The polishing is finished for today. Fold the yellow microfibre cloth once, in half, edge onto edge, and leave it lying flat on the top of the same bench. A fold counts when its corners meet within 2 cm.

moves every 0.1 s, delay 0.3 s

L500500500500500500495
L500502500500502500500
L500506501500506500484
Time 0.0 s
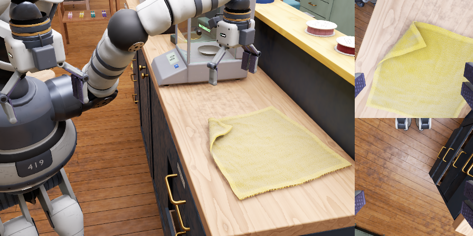C532 R445584398500600500578500562120e388554374 L541596459500600500578500562120e480559440

L500511502500513501500
L501516504500519501484
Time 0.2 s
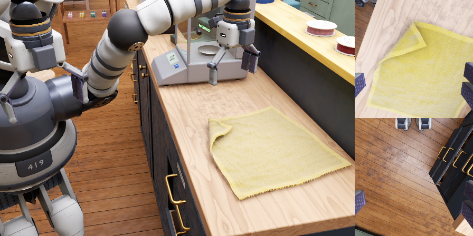C532 R445584398500600500578500562120e388554374 L541596459500600500579500562120e480559440

L501521504500524501500
L501523505500527501485e499500499
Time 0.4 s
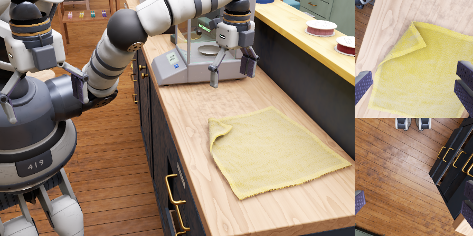C532 R445584398500600500578500562120e388554374 L541598460500600500583500555104e480559440

L501523505500528501500e500501499
L501523505500528501485e502505495
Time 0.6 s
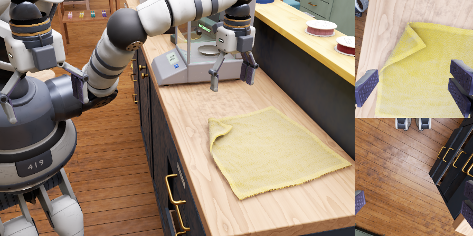C532 R445584398500600500578500562120e388554374 L542603460499600500591501541091e479559440

L501523504500529500500e503506495
L501522504500529500485e502505495
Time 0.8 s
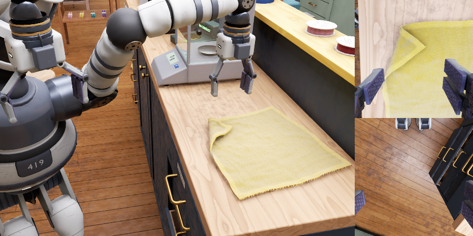C532 R445584398500600500578500562120e388554374 L542607461498600500597502522078e480559440

L501521503500529501500e503504497
L501520504500529501495e502501500
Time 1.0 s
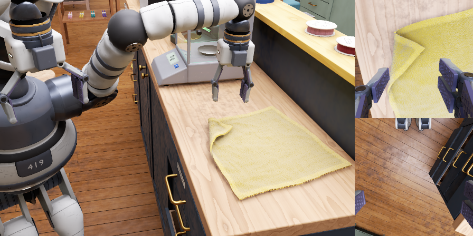C532 R445584398500600500578500562120e388554374 L542612462498600500600502503065e480560439

L501524504500527501500
L501529504500525500500
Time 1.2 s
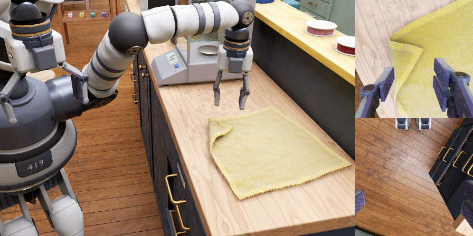C532 R445584398500600500578500562120e388554375 L542616463498600501598503482052e481561438

L500528503500520500500
L500524502501514500500
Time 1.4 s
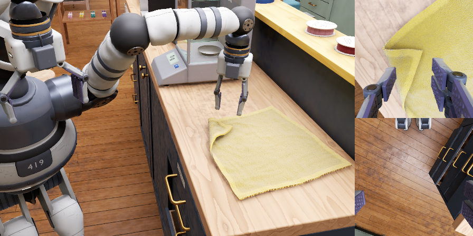C532 R445584398500600500578500562120e388554374 L543621464497600501593503463049e482561439

L500514501501508500500
hold
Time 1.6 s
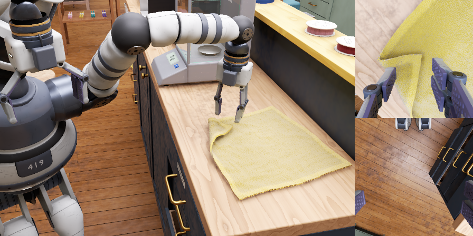C532 R445584398500600500578500562120e388554374 L543627465497600501586504450049e482561439

hold
L500500500500500500477
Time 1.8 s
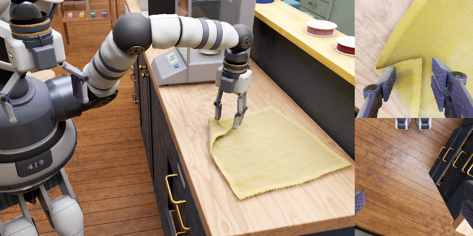C532 R445584398500600500578500562120e388554374 L543631465497600502583504444049e483561439

L500502500
L499504500
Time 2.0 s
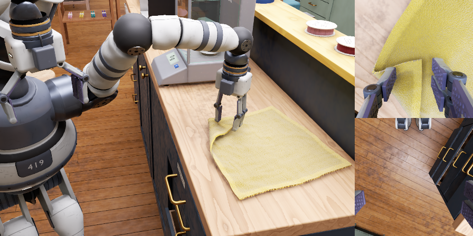C532 R445584398500600500578500562120e388554374 L543631465497600502582504444049e483561439

L499505500
L499506500
L500506500e502503497
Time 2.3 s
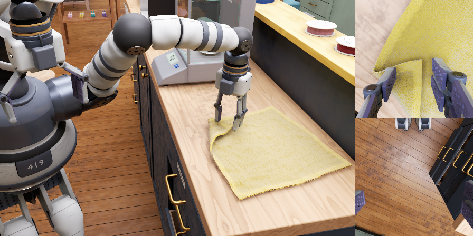C532 R445584398500600500578500562120e388554374 L543631465497600502582504444049e483561439

L500506500e502503497
L500506500e501503498
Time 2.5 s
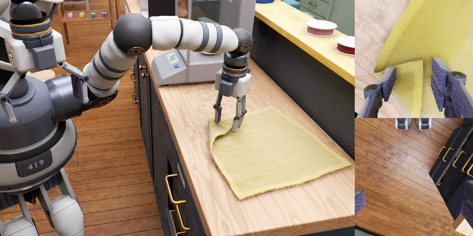C532 R445584398500600500578500562120e388554374 L542632465497600503582504444034e483561439

L499507500e501502499
L500506500e501502499
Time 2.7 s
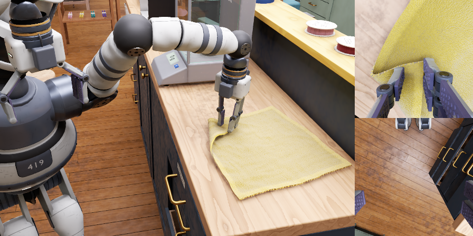C532 R445584398500600500578500562120e388554374 L543634465497600502582504444026e483562438

R500500500 L500499500
hold
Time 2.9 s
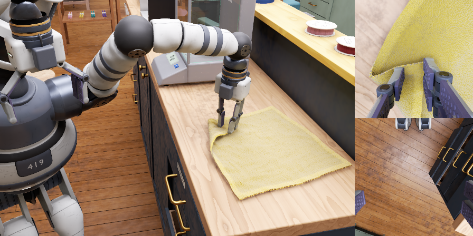C532 R445584398500600500578500562120e388554374 L542635465497600503582504444026e483563438

hold
hold
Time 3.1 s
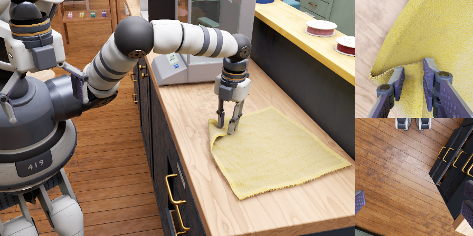C532 R445584398500600500578500562120e388554374 L542635465497600502583504444026e483563438

hold
hold
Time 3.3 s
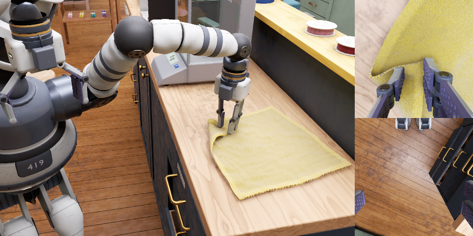C532 R445585398500600500578500562120e388554374 L542635465497600502582504444026e483562438

L500500500499500500490
L500500500499500500490
L500500500500500500490
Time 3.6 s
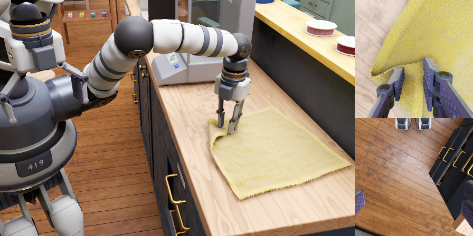C532 R445584398500600500578500562120e388554374 L542635465497600502582504444026e483562438

hold
hold
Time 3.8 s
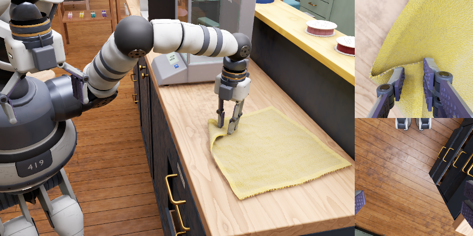C532 R445584398500600500578500562120e388554374 L542635465497600502583504444026e483562439

L500500500500500500492
L500500500500500500492
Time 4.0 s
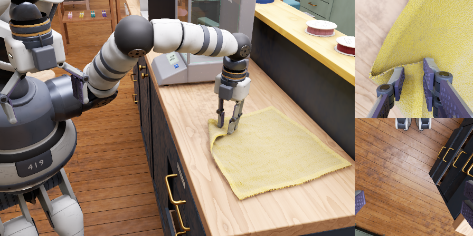C532 R445584398500600500578500562120e388554374 L542635465497600502582504444016e483562438

L500500500500500500492
hold
L500500500500500500495
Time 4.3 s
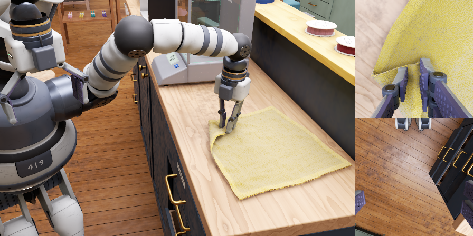C532 R445584398500600500578500562120e388554374 L542635465497600502582504444016e483562438

hold
hold
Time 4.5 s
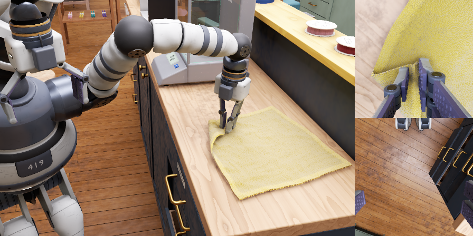C532 R445584398500600500578500562120e388554374 L542635465497600502582504444006e483562438

L505496499499500499500
L511491497499500498500
L522487496498499498500
L533487495498499498500
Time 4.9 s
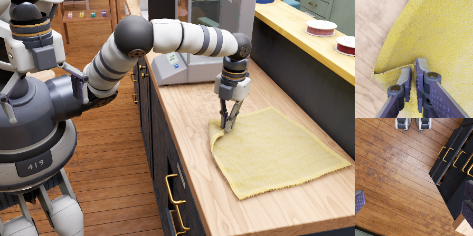C532 R445584398500600500578500562120e388554374 L542635465497600502582504444006e483562439

L541492495499499498500
L546498496499498499500
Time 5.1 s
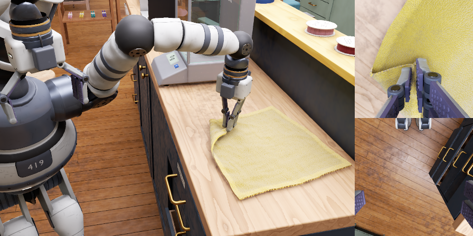C532 R445584398500600500578500562120e388554374 L545632464498600501583502444006e485562440

L547501498499496500500e540526521
L547501502499493500500e543530528
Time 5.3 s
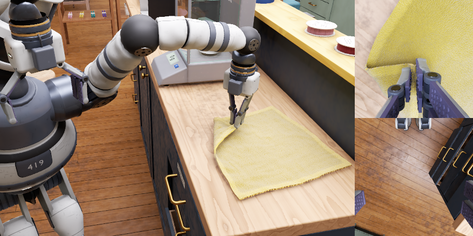C532 R445584398500600500578500562120e388554374 L553630463499600500583501444003e491564443

L542502509498489499500e536529531
L535504515497484497500
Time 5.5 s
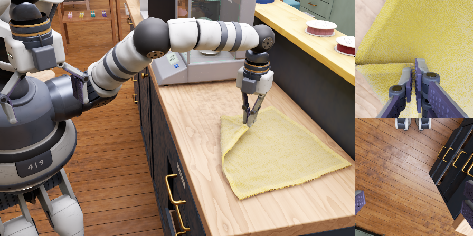C532 R445584398500600500578500562120e388554374 L562629462498600500584501446003e499569448

L529504521496481495500
L523503523496481494500
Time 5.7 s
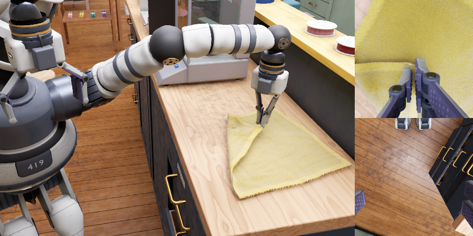C532 R445584398500600500578500562120e388554374 L571629463497600500587502450003e507576454

L519502525496480494500
L515501526497480494500
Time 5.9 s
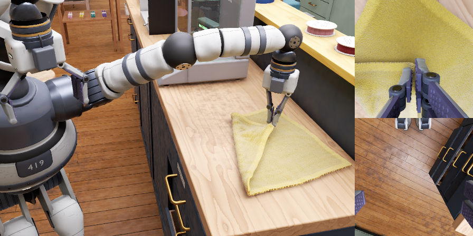C532 R445584398500600500578500562120e388554374 L577630466499600498592500460003e512579460

L511500526497480495500
L508499526497481496500
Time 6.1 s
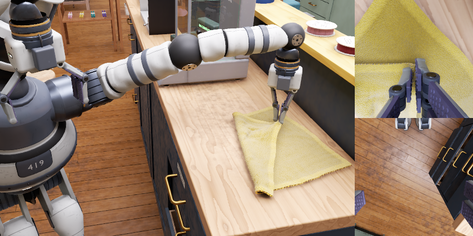C532 R445584398500600500578500562120e388554374 L582631471504600495596495473003e513581464

L504499526498480498500
L501501527498480500500
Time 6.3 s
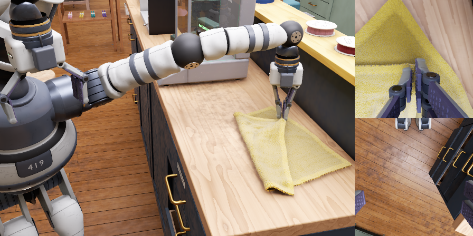C532 R445584398500600500578500562120e388554374 L584631476508599493599491487003e514580467

L497502524498481502500
L494503521498483503500
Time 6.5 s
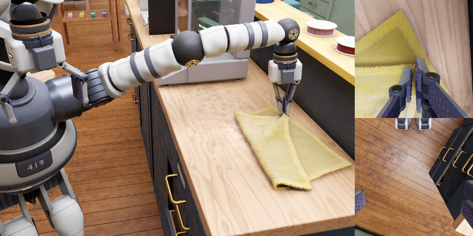C532 R445584398500600500578500562120e388554374 L586631481511599492599489500003e514580470

L494504516499486503500
L495504511499491503500
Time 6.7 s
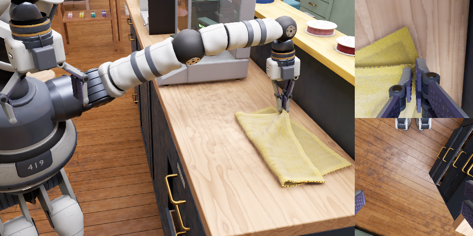C532 R445584398500600500578500562120e388554374 L586631486512599492598489514003e514580473

L497502505500495502500
hold
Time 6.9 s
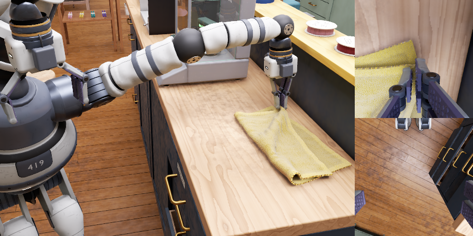C532 R445584398500600500578500562120e388554374 L585631490511599492596492525003e515580474

L500500500
hold
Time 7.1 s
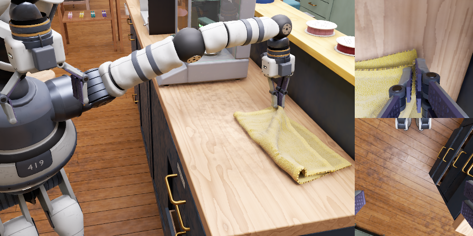C532 R445584398500600500578500562120e388554374 L584632492509599492595493530003e515580475

hold
hold
